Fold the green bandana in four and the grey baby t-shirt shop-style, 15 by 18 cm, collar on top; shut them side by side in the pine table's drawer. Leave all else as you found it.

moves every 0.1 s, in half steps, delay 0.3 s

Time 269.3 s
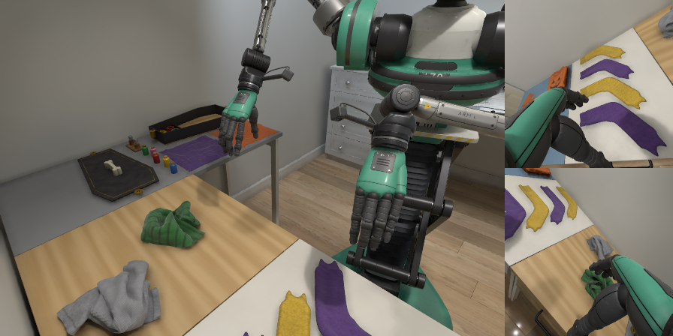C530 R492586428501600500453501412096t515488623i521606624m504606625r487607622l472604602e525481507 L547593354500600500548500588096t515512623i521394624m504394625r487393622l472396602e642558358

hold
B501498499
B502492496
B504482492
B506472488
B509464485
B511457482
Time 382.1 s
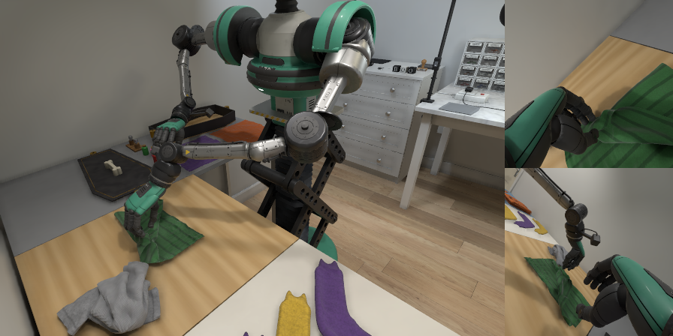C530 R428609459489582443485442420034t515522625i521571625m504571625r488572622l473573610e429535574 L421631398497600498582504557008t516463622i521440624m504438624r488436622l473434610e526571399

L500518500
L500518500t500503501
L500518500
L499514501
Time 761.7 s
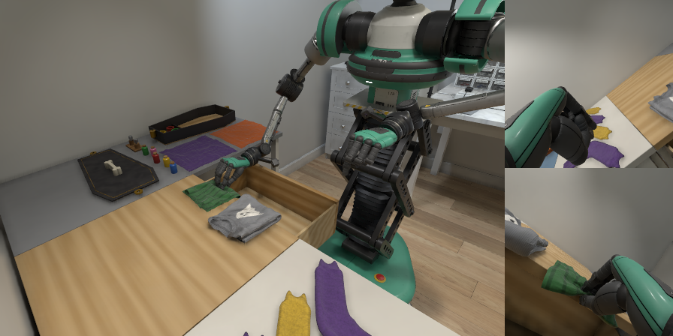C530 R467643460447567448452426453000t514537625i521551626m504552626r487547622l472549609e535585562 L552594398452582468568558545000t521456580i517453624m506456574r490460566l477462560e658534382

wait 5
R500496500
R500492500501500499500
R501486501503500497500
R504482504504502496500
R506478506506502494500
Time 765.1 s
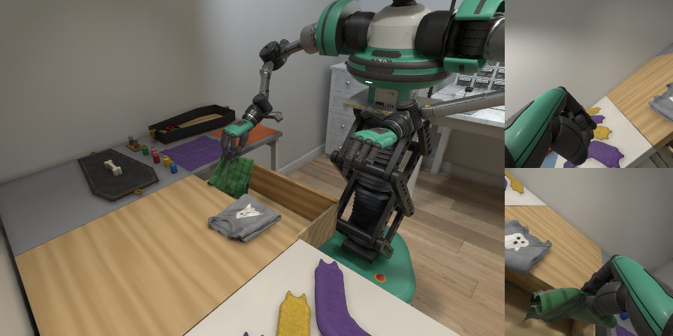C530 R477619469473593474433463435000t514537626i521550625m504551626r487547622l472549609e519554577 L551594398452582468568558545000t521456580i517453624m506456574r490460566l477462560e658534382

hold
hold
hold
hold
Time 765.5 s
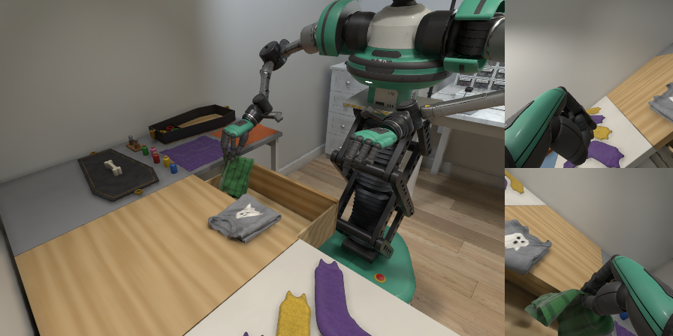C530 R477619469473593474433463435000t514537626i521550625m504551626r487547622l472549609e519554577 L551594398452582468568558545000t521456580i517453624m506456574r490460566l477462560e658534382

hold
hold
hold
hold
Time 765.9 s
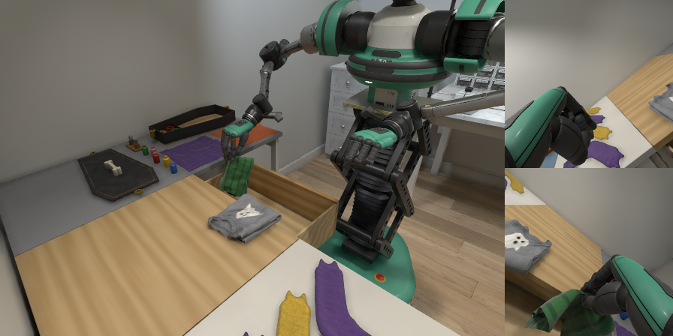C530 R477619469473593474433463435000t514537626i521550625m504551626r487547622l472549609e519554577 L551594398452582468568558545000t521456580i517453624m506456574r490460566l477462560e658534382

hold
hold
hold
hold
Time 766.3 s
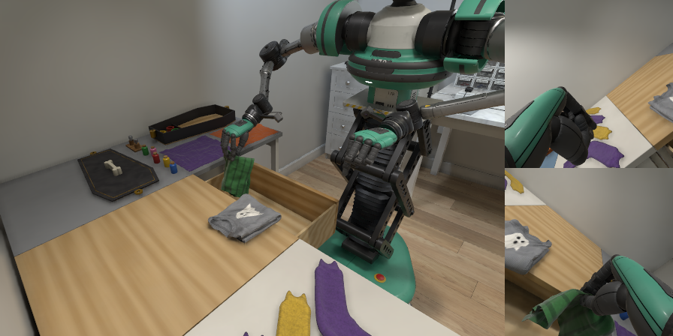C530 R477619469473593474433463435000t514537625i521550625m504551626r487547622l472549609e519554577 L551594398452582468568558545000t521456580i517453624m506456574r490460566l477462560e658534382

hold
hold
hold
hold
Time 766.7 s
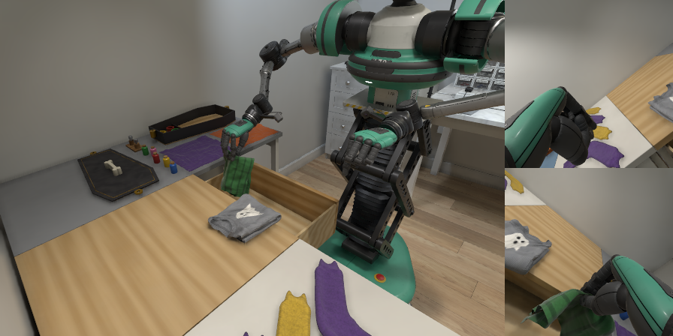C530 R477619469473593474433463435000t514537625i521550625m504551626r487547622l472549609e519554577 L551594398452582468568558545000t521456580i517453624m506456574r490460566l477462560e658534382

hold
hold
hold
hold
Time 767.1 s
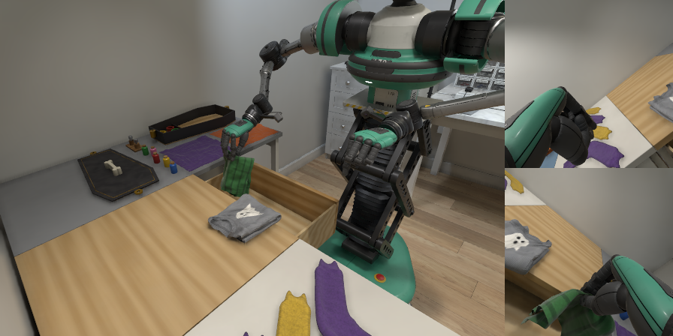C530 R477619469473593474433463435000t514537625i521550625m504551626r487547622l472549609e519554577 L551594398452582468568558545000t521456580i517453624m506456574r490460566l477462560e658534382

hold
R500504500
R499508499503500497500
R499514499504500496500
R497518497506500494500
R496524496507500493500
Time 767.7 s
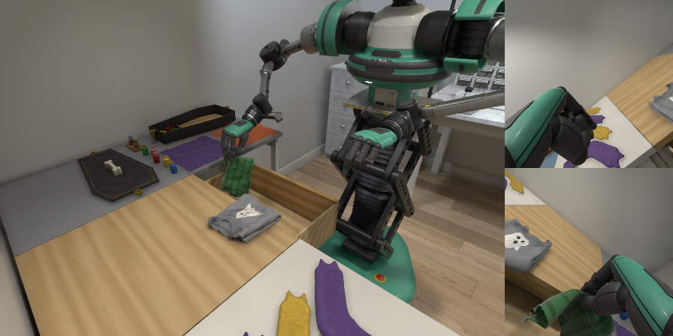C530 R477619469473593474433463435000t514537625i521550625m504551626r487547622l472549609e519554577 L551594398452582468568558545000t521456580i517453624m506456574r490460566l477462560e658534382

R496526496508500491500
R496528496510500490500
R494528494510500490500
R494528494508500491500
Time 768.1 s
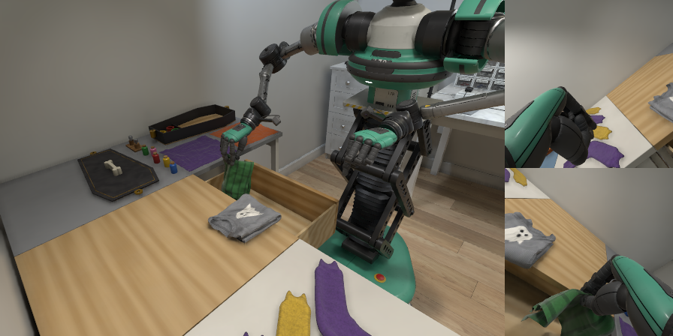C530 R477624469478595478432469434000t514537625i521550625m504551626r487547622l472549609e518556576 L551594398452582468568558545000t521456580i517453624m506456574r490460566l477462560e658534382

R494526494507500493500
R494528494507500493500
R494528494507500493500
R494528494506500494500
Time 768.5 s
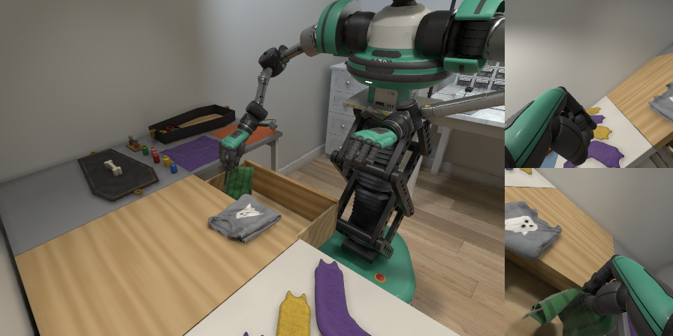C530 R476630468484597484430478432000t514537625i521550625m504551626r487547622l472549609e518560572 L551594398452582468568558545000t521456580i517453624m506456574r490460566l477462560e658534382

R493528493504502496500
R491526492504502496500
R493528493506500494500
R493528493506500494500
